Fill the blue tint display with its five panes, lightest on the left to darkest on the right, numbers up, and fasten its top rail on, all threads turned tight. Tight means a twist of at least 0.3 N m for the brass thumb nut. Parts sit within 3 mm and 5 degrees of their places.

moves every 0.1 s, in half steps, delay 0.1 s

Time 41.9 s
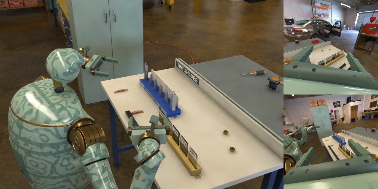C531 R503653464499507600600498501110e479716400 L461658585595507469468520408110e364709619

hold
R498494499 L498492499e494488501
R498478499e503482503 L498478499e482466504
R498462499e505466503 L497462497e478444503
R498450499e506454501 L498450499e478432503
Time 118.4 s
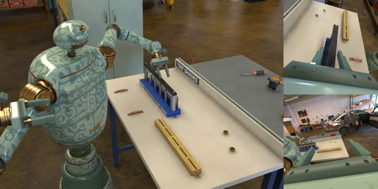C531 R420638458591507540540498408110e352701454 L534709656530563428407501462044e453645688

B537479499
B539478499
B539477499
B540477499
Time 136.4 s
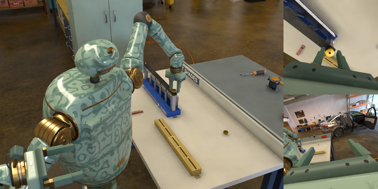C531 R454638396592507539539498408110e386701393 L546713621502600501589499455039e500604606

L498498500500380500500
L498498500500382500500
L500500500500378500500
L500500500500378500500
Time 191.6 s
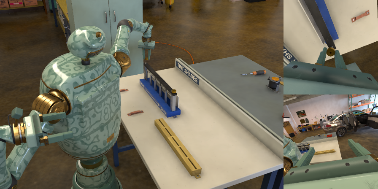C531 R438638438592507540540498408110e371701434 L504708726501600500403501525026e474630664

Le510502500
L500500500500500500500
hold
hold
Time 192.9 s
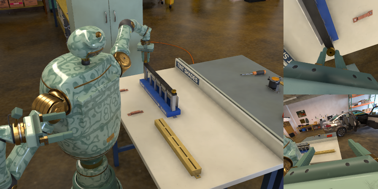C531 R438638438592507539540498408110e371701434 L503712726502600501403502524026e475630664

L500508500
hold
hold
hold
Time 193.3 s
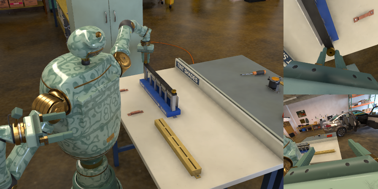C531 R438638438592507539540498408110e371701434 L503713726502600501403502524026e475631664

L500502498500548500500
L501502498500596500500
L501502498500614500500
L502502500500618500500
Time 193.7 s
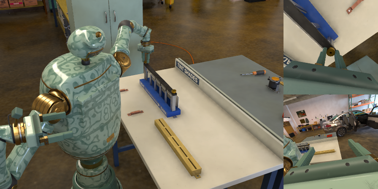C531 R438638438592507540540498408110e371701434 L503713726502600501423501563026e474631665

L502502500500618502500
L502502500502620500500
L502500500502620500500
L502500500502620500500e482510504
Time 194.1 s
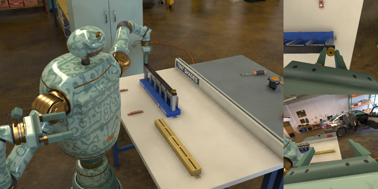C531 R438638438592507540540498408110e371701434 L503713726502600501509499600026e471633665

L502500500502616500500
L502500500502620500500
L504500499502620500500
L504500499502620500500
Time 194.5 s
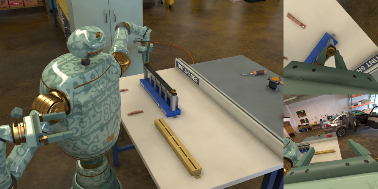C531 R438638438592507540540498408110e371701434 L503713726502600501582498557026e469635666

L504500499500616500500
L504498499500618500500e486512503
L504498499500618500500
L504498499500616500500
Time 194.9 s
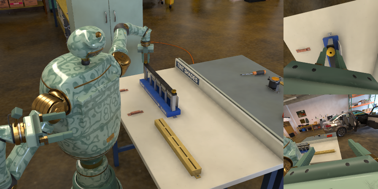C531 R438638438592507540540498408110e371701434 L503714726502600501599498486026e467636666

L502498500502616500500
L504498499500618500500
L504498499500618500500
L504498499500616500500
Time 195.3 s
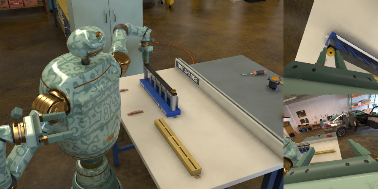C531 R438638438592507540540498408110e371701434 L503714726502600501544500410026e466637667

L504498499502616500500e493508504
L504498499502618500500
L504496501500618500500
L504496501500618500500
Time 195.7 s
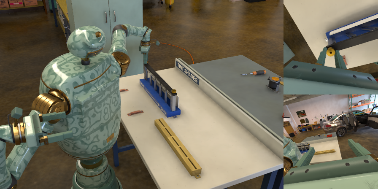C531 R438638438592507539540498408110e371701434 L503714726501600500461501408026e465639667

L504496501500618500500
L504496501500618500500
L504496501500616500500e492510500
L504496501500610500512
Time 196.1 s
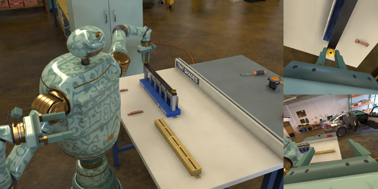C531 R438638438592507539540498408110e371701434 L503714726501600500404501471026e464640667

L504496501500570500500
hold
hold
L498500500
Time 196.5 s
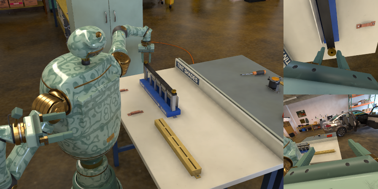C531 R438638438592507539540498408110e371701434 L503713726501600501400501501038e465640667

hold
hold
hold
L500498500500452498500
L500498500500404498500
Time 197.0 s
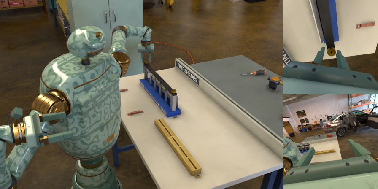C531 R438638438592507539540498408110e371701434 L503713726502600500400502498038e464640667

L500498500500384500500
L500498498500384500500
L500500498500384498500
L498500500500382498500
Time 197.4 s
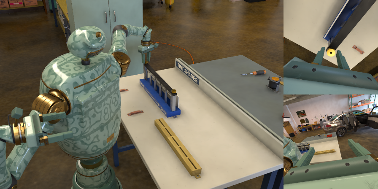C531 R438638438592507539540498408110e371701434 L503713726502600501444502417038e465638667

L500500500500382500500e500500500
L500500500500382500500
L500500500500384498500
L500498500500384498500
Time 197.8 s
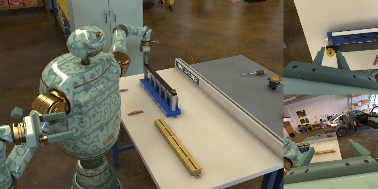C531 R438638438592507539540498408110e371701434 L503713726502600501526500403038e465638667

L500500500500382500500
L500500500500384500500
L500500500500384498500
L500500500500384498500e502498500
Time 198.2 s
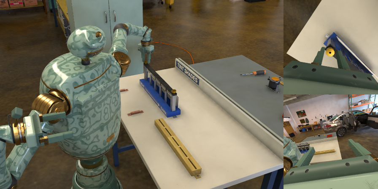C531 R438638438592507539540498408110e371701434 L503713726503600501590498457038e467636666

L498500499498384500500
L500498498498382500500
L500498500500382500500
L500500500500384500500
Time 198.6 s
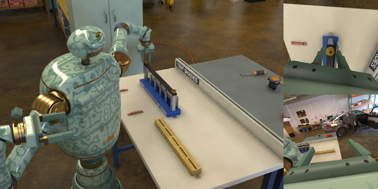C531 R438638438592507539540498408110e371701434 L503713726502600501595498531038e468635666

L500500500500386500500e504496499
L500500500500382500500
L498500500500382500500
L498502499500382500500
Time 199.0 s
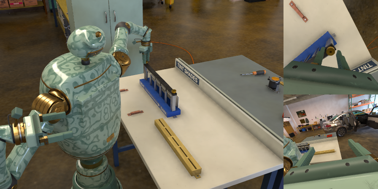C531 R438638438592507539540498408110e371701434 L503713726502600501529498596038e470633666

L500500498500382498500
L500500500500382498500
L498500500500384500500
L500500500498382500500e512498497
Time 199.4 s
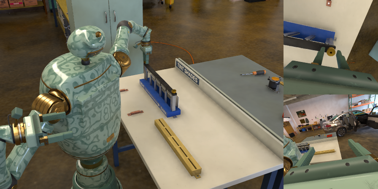C531 R438638438592507539540498408110e371701434 L503713726502600502455499589038e472632665

L500500498498384500500
L500500498500392500461
L498498500500432500500
L500500500500476498500
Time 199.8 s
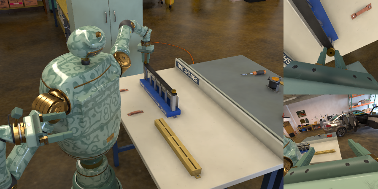C531 R438638438592507539540498408110e371701434 L503713726501600501404501527025e476630664

hold
hold
L500500500500500500500
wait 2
L500498500500548500500
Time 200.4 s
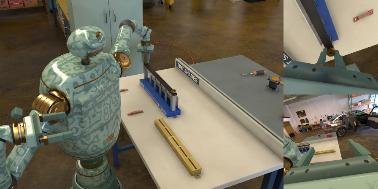C531 R438638438592507539540498408110e371701434 L503713726502600501403501525025e476630664

L502498500500596500500
L502498500500616500500
L502498500500618500500e481510505
L502498500500618500500
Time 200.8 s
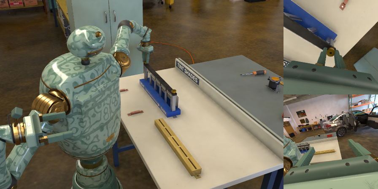C531 R438638438592507540540498408110e371701434 L503713726501600501439500579025e474631665

L502498500500618500500
L504498499500618500500
L504498499500618500500
L504496499500618500500
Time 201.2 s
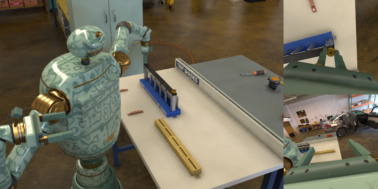C531 R438638438592507540540498408110e371701434 L503714726501600501531498595025e470633666

L504496499500618500500e484512504
L504496499500618500500
L504496499500618500500
L504496499500618500500
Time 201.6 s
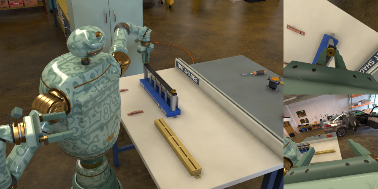C531 R438638438592507539540498408110e371701434 L503714726502600501592498538025e468635666

L504496499500618500500
L503496497500618500500
L503496497500618500500
L503496497500616500500e490510502
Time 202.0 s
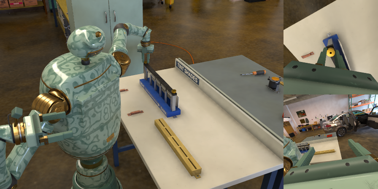C531 R438638438592507539540497408110e371701434 L503714726502600501593498464025e467636666

L504496499500618500500
L502496500500618500500
L502496500502618500500
L502494500502618500500
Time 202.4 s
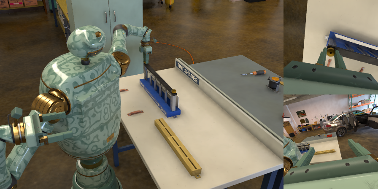C531 R438638438592507539540498408110e370701434 L503714726502600500524500403025e465638667

L502494500502618500500
L502494500502618500500
L502494501502616500500e494508501
L502494501502618500500
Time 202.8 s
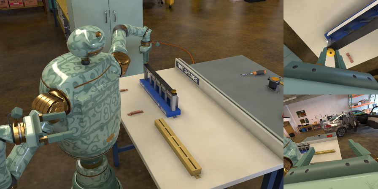C531 R438638438592507539540498408110e371701434 L503714725502600500441501419025e465639667

L502494501502616500500
L502494501502616500500
L502494501502608500514
L504494501502570500500
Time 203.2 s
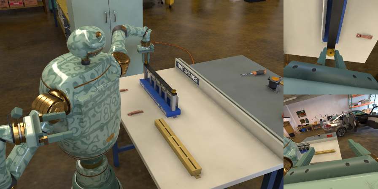C531 R438638438592507539540498408110e371701434 L503714725502600500401502490025e464640667

L504494501502526500500
hold
L499500502
hold
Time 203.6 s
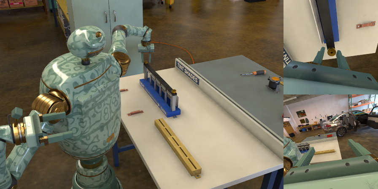C531 R438638438592507539540498408110e371701434 L503713725502600501400502502039e464639667

hold
hold
L500500500500452500500
L500500500500402500500e498504500
L500500500500380498500
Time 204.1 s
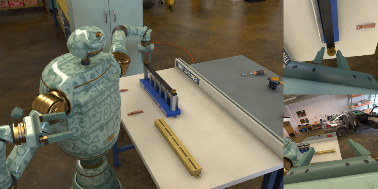C531 R438638438592507539540498408110e371701434 L503714726502600501402502478039e465640667

L500498500500378498500
L498498499500378500500
L500500498500380500500
L500500500500382498500
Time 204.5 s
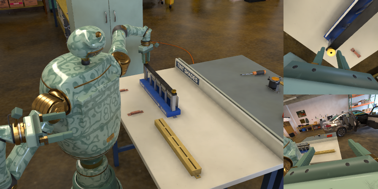C531 R438638438592507539540498408110e371701434 L503713726502600501456502410039e465638667

L500500500500378498500
L500500500500380498500e498500500
L500500500500380498500
L500500500500380500500
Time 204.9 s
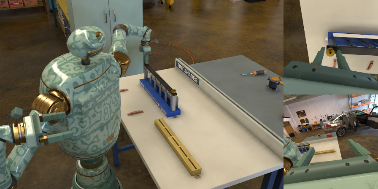C531 R438638438592507539540498408110e371701434 L503714726502600501531500405039e465638667

L500500500498380500500
L500498500500380500500
L498498500500380500500
L498500500500380498500e502496500
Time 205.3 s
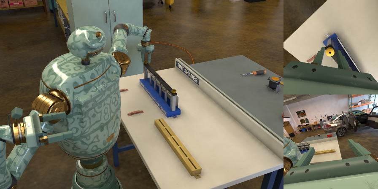C531 R438638438592507539540498408110e371701434 L503713726502600501597498474039e467636666

L500500500500378498500
L500500498500380500500
L500500498500380500500
L500500500500378500500e508496498
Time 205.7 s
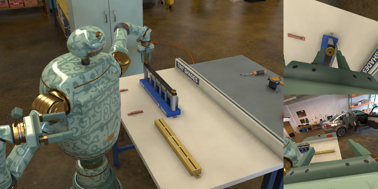C531 R438638438592507539540498408110e371701434 L503713726502600501587497549039e468635666

L500500500498378500500
L500500500498380499500
L498500499500380498500
L498500499500380500500
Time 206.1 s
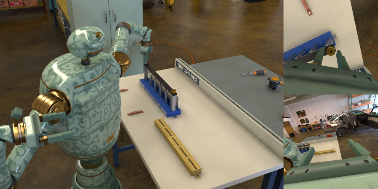C531 R438638438592507539540498408110e371701434 L503713726502600501516499599039e470634666

L498500499500380500500
L500500500500378500500e512494497
L500500500498386500500
L500500500498406500500
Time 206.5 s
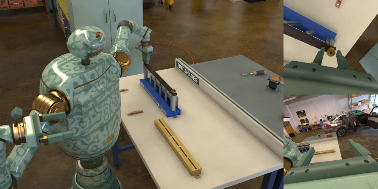C531 R438638438592507539540498408110e371702434 L503713726502600501426500567039e474632665

L500500500500426500500
L500500498500440500500e529486493
L497502497498444500461
L496502499500464500500
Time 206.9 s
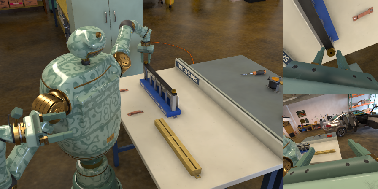C531 R438638438592507539540498408110e371701434 L503713725501600500402501520039e481629663

L499500502502486500500
hold
hold
hold
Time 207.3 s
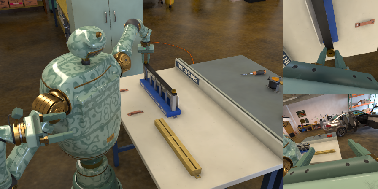C531 R438638438592507539540498408110e370701434 L503713725502600501400502508026e484628662

hold
L499500502500550500500
L499500502500600500500
L499498502500620500500
